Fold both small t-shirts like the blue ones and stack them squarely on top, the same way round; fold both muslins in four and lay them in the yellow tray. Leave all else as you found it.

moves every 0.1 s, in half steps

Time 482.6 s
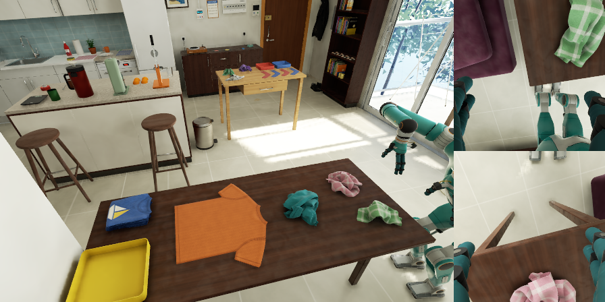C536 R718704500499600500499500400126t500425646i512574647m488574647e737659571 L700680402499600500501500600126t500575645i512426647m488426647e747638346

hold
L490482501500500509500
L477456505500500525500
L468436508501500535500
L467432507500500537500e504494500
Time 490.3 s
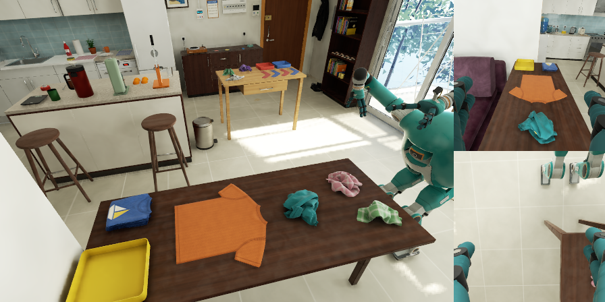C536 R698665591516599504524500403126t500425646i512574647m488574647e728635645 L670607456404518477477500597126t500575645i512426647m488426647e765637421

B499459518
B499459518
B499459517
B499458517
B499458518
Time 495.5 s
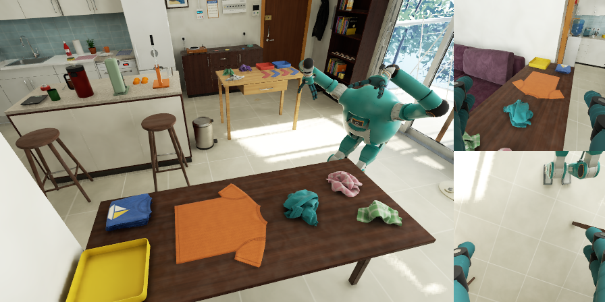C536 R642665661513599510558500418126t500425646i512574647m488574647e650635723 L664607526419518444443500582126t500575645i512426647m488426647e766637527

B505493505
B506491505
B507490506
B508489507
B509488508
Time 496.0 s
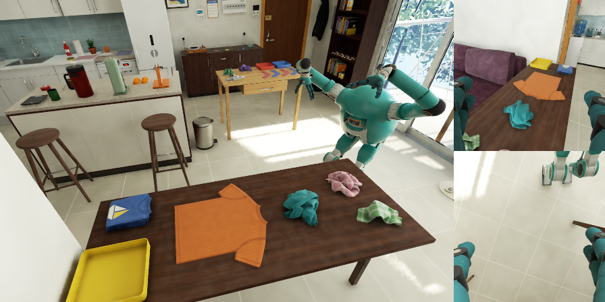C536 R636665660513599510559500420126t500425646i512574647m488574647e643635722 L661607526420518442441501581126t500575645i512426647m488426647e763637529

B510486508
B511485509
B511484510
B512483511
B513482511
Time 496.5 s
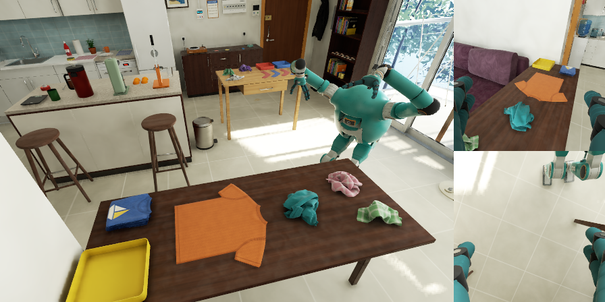C536 R626665659513599510562500422126t500425646i512574647m488574647e631635721 L657607525423518439438500579126t500575645i512426647m488426647e758637532

B514481512
B514480512
B515478513
B516477514
B517476515
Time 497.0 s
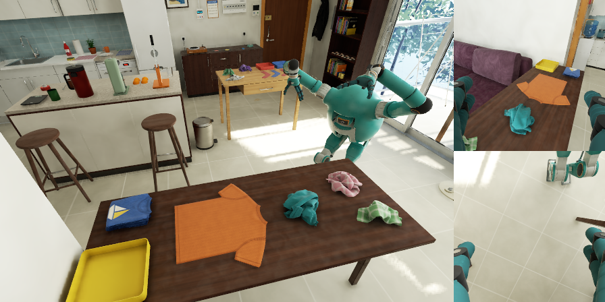C536 R614665657512599511566500425126t500425646i512574647m488574647e615635719 L650606525426518436435500576126t500575645i512426647m488426647e751637536

B518476515
B518475516
B519474517
B520472517
B521471518
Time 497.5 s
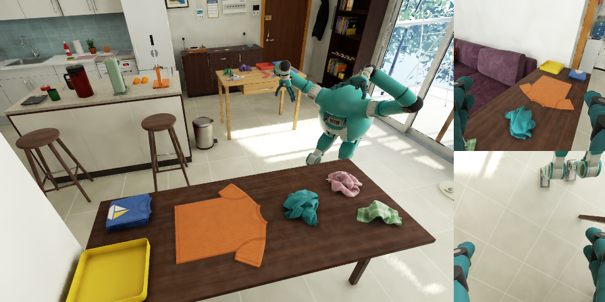C536 R598665653511599512570500429126t500425646i512574647m488574647e596635715 L642606523430518431430500572126t500575645i512426647m488426647e743637541

B521470518
B522470519
B522469519
B523468520
B524467521
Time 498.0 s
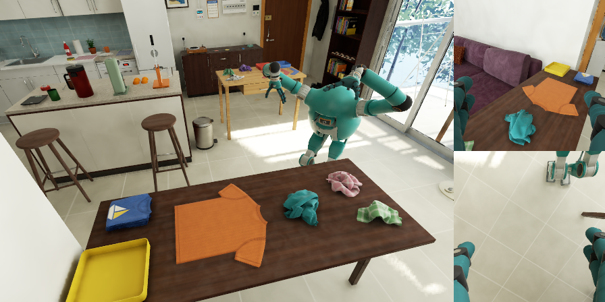C536 R579665647511599513575500434126t500425646i512574647m488574647e573635709 L633607521435518426425500566126t500575645i512426647m488426647e731637546

B524467521
B524466521
B525465521
B526464522
B526464523
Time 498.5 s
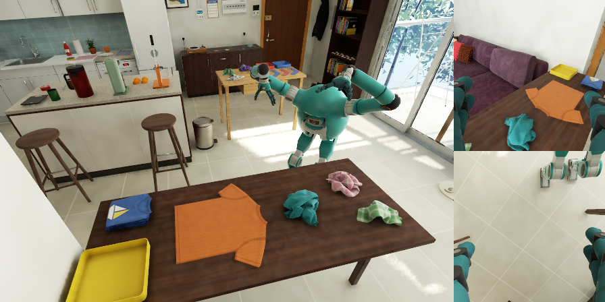C536 R558665639510599513580500440126t500425646i512574647m488574647e547635700 L622606518441518421420500560126t500575645i512426647m488426647e719637551

B527464523
B527463523
B528462524
B528462524
B528461524
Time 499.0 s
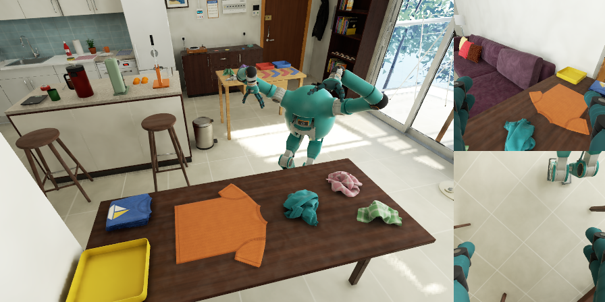C536 R537665629508599514585500448126t500425646i512574647m488574647e521635688 L611607513448518416415501553126t500575645i512426647m488426647e705637555

B528461524
B529461525
B529460525
B529460525
B529460525
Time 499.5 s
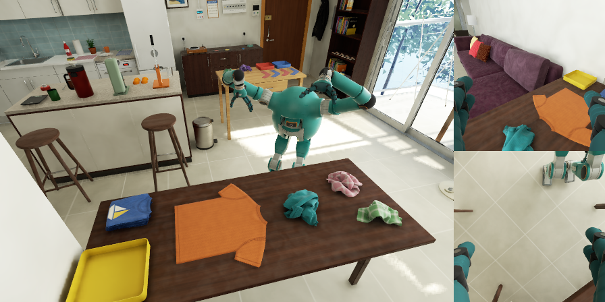C536 R516665615507599515590500456126t500425646i512574647m488574647e494635673 L600607507456518412411501545126t500575645i512426647m488426647e689637557

B530459526
B530459526
B530459526
B530459525
B530459525
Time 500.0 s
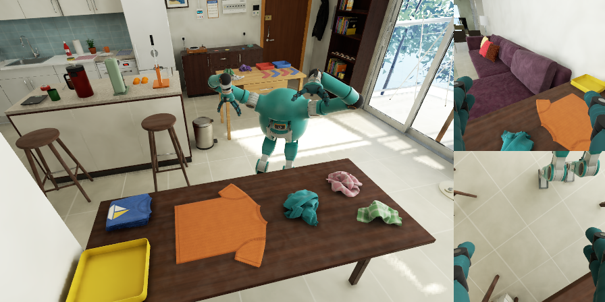C536 R495665600506599516594500465126t500425646i512574647m488574647e467635655 L589607500465518408407501536126t500575645i512426647m488426647e673637559

B530459526
B530459526
B530459526
B530459526
B530459526
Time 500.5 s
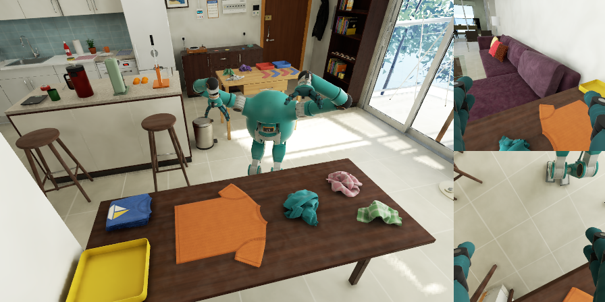C536 R476665582504599516597500474126t500425646i512574647m488574647e443635634 L580607492474518405404500526126t500575645i512426647m488426647e657637558

B530459525
B529459525
B529459525
B529460525
B529460525
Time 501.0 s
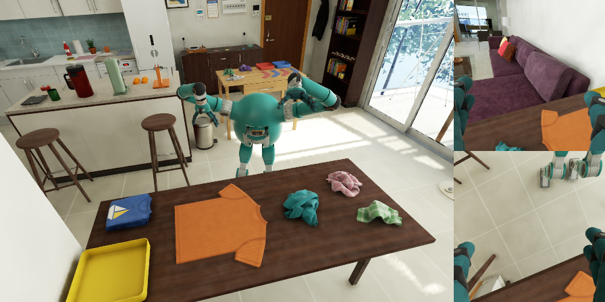C536 R458665563502599516599500484126t500425646i512574647m488574647e420635612 L570606483483518403401501517126t500575645i512426647m488426647e641637557

B529461525
B529461525
B528461524
B528461524
B528462524
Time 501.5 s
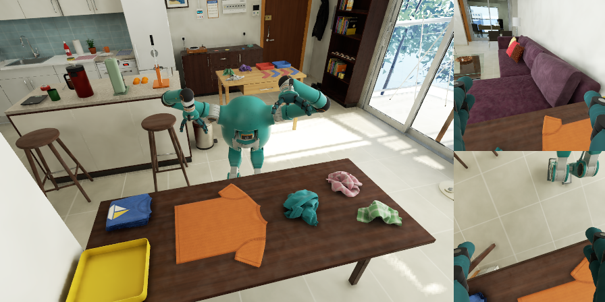C536 R443665542501599517600500493126t500425646i512574647m488574647e401635588 L562607474492518402400501508126t500575645i512426647m488426647e626637553

B527463523
B526464523
B526464523
B526464522
B526465521
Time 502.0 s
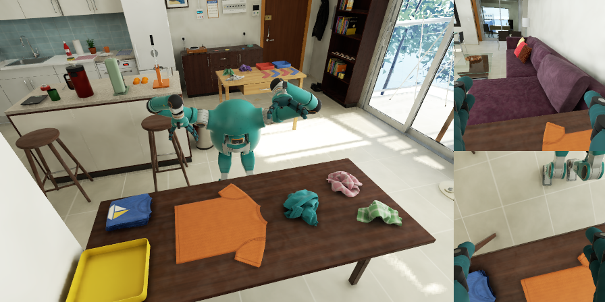C536 R431665522499599517600500501126t500425646i512574647m488574647e385635564 L556607464501518402400500499126t500575645i512426647m488426647e612637549

B525466521
B524466521
B523467521
B523468520
B523469519
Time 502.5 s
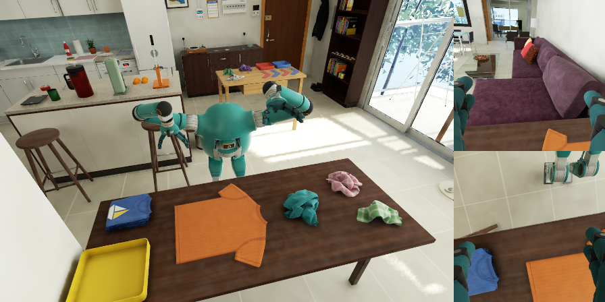C536 R421665504498599516600500509126t500425646i512574647m488574647e373635541 L550606455508518402400501492126t500575645i512426647m488426647e600637544

B522470519
B521471519
B520471518
B520472517
B519473516
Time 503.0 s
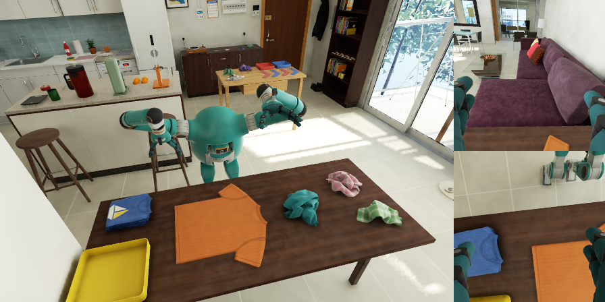C536 R414665486497599516599500516126t500425646i512574647m488574647e363635521 L546607447515518403401501485126t500575645i512426647m488426647e590637539

B519474516
B518475516
B517477515
B516478514
B515478513
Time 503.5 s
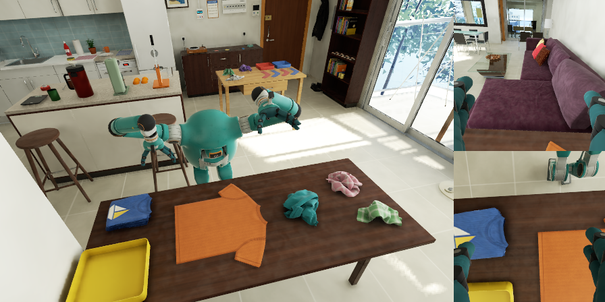C536 R410665471496599516598500522126t500425646i512574647m488574647e356635503 L543607440521518404402501479126t500575645i512426647m488426647e582637535

B515479513
B514481512
B513482511
B512483510
B511484510
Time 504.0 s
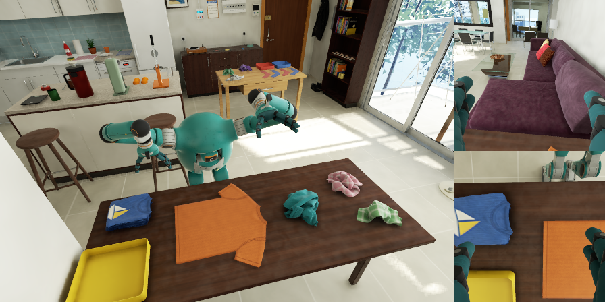C536 R406665460495599516597500526126t500425646i512574647m488574647e351635489 L541607434525518405403500475126t500575645i512426647m488426647e575637530

B510485509
B510486509
B509487508
B508489507
B507490506
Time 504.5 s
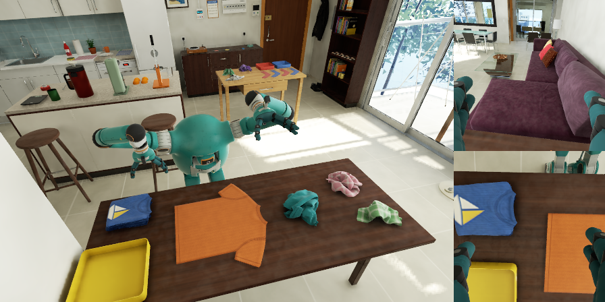C536 R404665452495599516596500529126t500425646i512574647m488574647e349635479 L540607430528518406404501472126t500575645i512426647m488426647e571637528

B506491505
B505493505
B504494504
B504495503
B503496502
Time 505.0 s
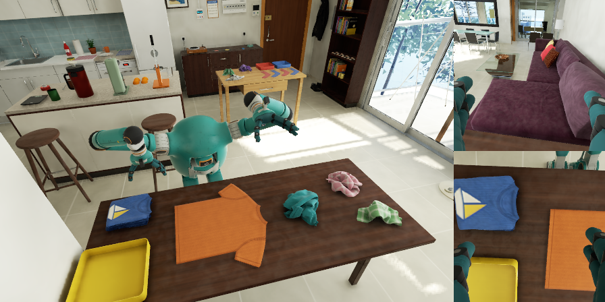C536 R403665447495599516595500531126t500425646i512574647m488574647e347635474 L539607428530518406405500470126t500575645i512426647m488426647e569637526

hold
hold
hold
R514512483497512501500t500506500i500494500m500494500e509506489 L488534498514502503500t500494500i500506500m500506500
R525524463495524502500t500512500i500488500m500488500e518512476 L472568494530502507500t500488500i500512500m500512500
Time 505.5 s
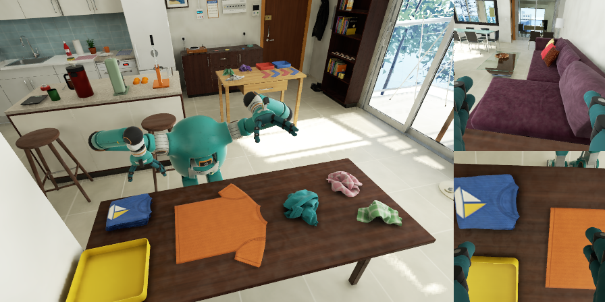C536 R404666446495599515596501528126t500426646i512572647m488572647e348635472 L538609428529521407404501470126t500574646i512427647m488427647e568637525

R529530456495530502500t500511500i500489500m500489500e521514470 L465582490535502510500t500488500i500512500m500512500
R530528457494530499500t500510499i500490499m500490499 L465580492535502510500t500490500i500511500m500511500
R530528457493530501500t500507500i500490500m500490500 L467580493535504510500t500493500i500510500m500510500
R530528457495530502500t500506500i500496500m500496500 L467580493535504508500t500495500i500504500m500504500
R530528457493530501500t500505500i500495500m500495500 L466582491535502508500t500495500i500504500m500504500
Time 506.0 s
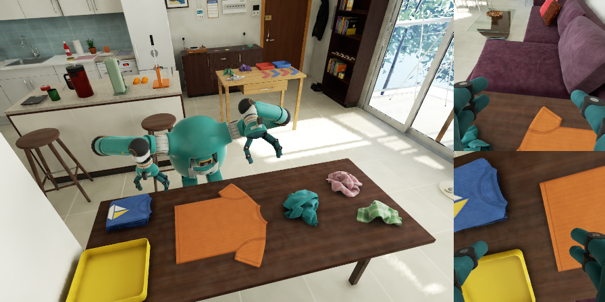C536 R413673434498599511600502500097t500442646i512556647m488556647e354637466 L529632426523553418404502473097t500558646i512444647m488444647e564637518

R529526459493528501500t500498500 L465580490535502510500t500503500
R529526459493528501500t500506501i500490500m500490500 L466580491535504510500t500494501i500510500m500510500
R530526457493530501500t500502500i500499500m500499500e528496486 L468580492535504510500t500498500i500502500m500502500
R530528457493530501500t500506500i500495500m500495500e530494487 L468580492535502510500t500495500i500503500m500503500
R529528459493530501500t500500499i500503500m500503500 L466580491534502509500t500499499i500497500m500497500
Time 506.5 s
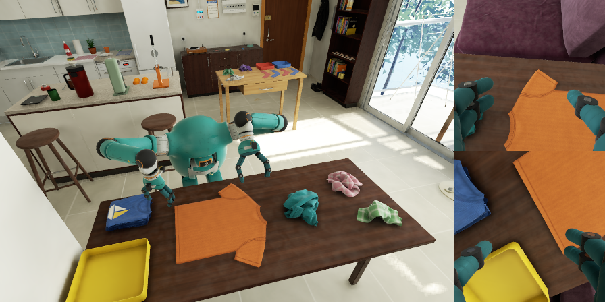C536 R421681422499600506596502472087t500446646i512550647m488550647e362637461 L520655424516578439403501476088t500554646i512449647m488449647e558641508

R529528459493530501500 L466580491535504508500t500500499
R530528457493528501500 L466582491535504508500
R532526458493528501500 L466582491534504509500e468522462
R530526462494526499500 L469576490531502510500
R518516476496516500500 L482546495519502506500
